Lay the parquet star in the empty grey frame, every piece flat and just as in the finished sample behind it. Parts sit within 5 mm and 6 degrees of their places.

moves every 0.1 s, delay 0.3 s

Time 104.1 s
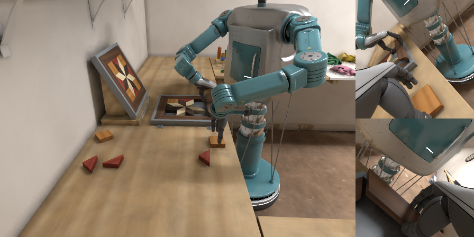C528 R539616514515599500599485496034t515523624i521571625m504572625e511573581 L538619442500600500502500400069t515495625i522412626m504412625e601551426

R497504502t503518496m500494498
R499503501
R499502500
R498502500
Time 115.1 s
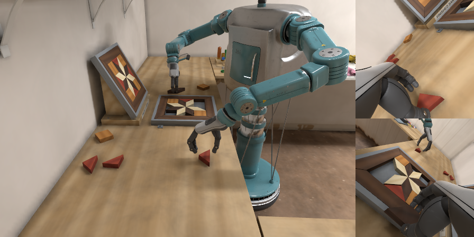C528 R498613549504600502493502400036t515520624i522570625m504571625e513561643 L523619417500600500599500486050t515486625i521421626m504420625e614547422

R534500458500498499500
R528502462
R522504469500499499500
R515506478
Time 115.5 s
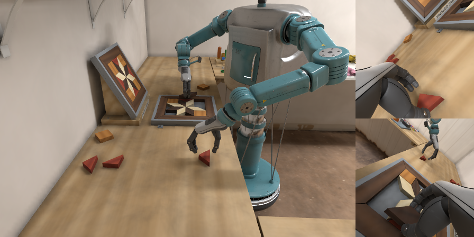C528 R514613532506600502495503400036t515520624i522570625m504571625e510570629 L523619417500600500599500486050t515486625i521421626m504420625e614547422

R509507487
R504505494
hold
hold
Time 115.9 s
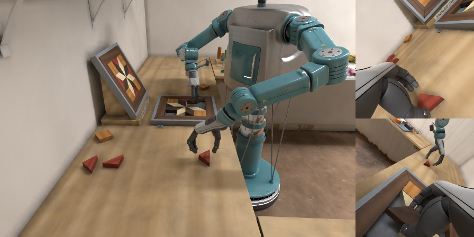C528 R522615520507600503496503400036t515520624i522570625m504571625e509576615 L523619417500600500599500486050t515486625i521421626m504420625e614547422

hold
R499501500499500500500
R499502500
R499503500
R499504500
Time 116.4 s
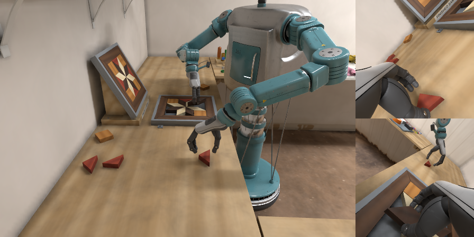C528 R522616519507600502496503400036t515520624i522570625m504571625e510577613 L523619417500600500599500486050t515486625i521421626m504420625e614547422

R497504499
R495504499500500501500
R497504499499500503500
R500505500498500504500
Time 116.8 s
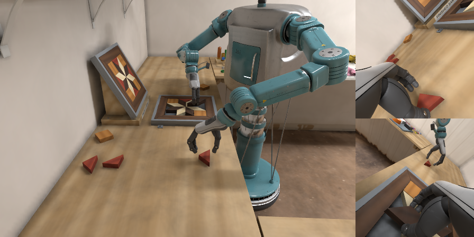C528 R522618519507600502496502400036t515520624i522570625m504571625e510578614 L523619417500600500599500486050t515486625i521421626m504420625e614547422

R502504501498500505500
R502503501498500505500
hold
hold
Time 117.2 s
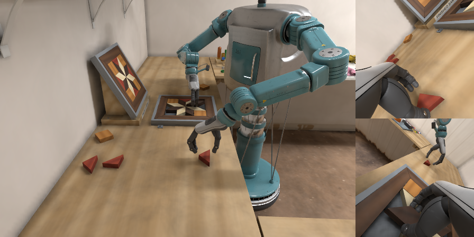C528 R521619519503600500496500400036t515520624i522570625m504571625e511578614 L523619417500600500599500486050t515486625i521421626m504420625e614547422

hold
Rt501507499i499496499m500497499 L500503500
Rt499500500i500499500m500499500 L500506500500500499500
Rt500499500i500501500m500501500 L500509500
Rt500499500i500502500m500502500 L501511500
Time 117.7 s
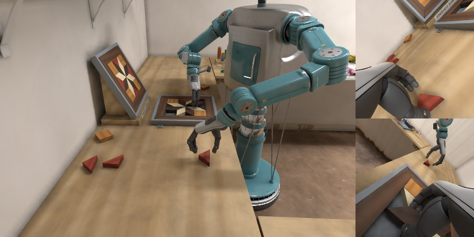C528 R521620519499600499496499400036t515520624i522570625m504571625e512579615 L523619417500600500599500486050t515486625i521421626m504420625e614547422

Rt500499500i500503500m500503500 L501511500
R500499500t500498500i500503500m500503500 L500508499t500497500i500503500m500503500e497501501
R500494500m500503500 Lt500492500i500509500m500509500
R499488501t500499500i500502500 L500501500t500488500i500512500m500512500
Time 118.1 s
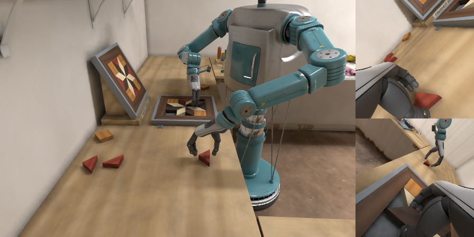C528 R521620519499600499496499400039t515518624i521572625m504572625e512579615 L523623418501600500599499486050t515486625i521421626m504420625e613549423

R496485506500502500500t500501500 Lt500499500i500502500m500501500
R491485514501504500500 Lt500495499i500504499m500502499
R486489523501506500500i500501500 Lt500490498i500506498m500503499
R481493530500508500500 Lt501485497i499510498m500506499
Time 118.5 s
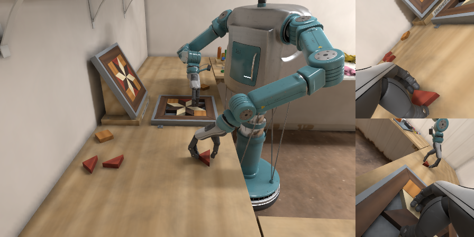C528 R521617519499600499496499400044t515516624i521575625m504576625e511578615 L523625417501600500599499486036t515479625i521429626m504428626e612549423

R478491536500508500500
R476486539500508500500 Lm500506498
R475484540500509500500
R475484540501509499500e506470539
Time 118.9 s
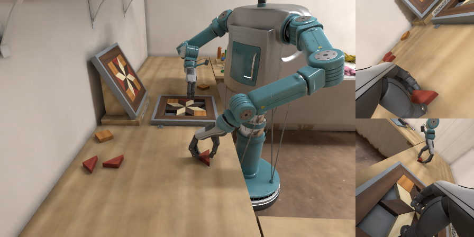C528 R515612528499600499488499401044t515517624i521576625m504576625e511574624 L523625417500600500599500486030t515475624i521432625m504429625e612549423

R475483540501509499500e508468538 L500495500m501505499
R474483540500509500500e511467535 L500489501
R475484540500509500500 L500482504
R475484539501508500500 L501477509
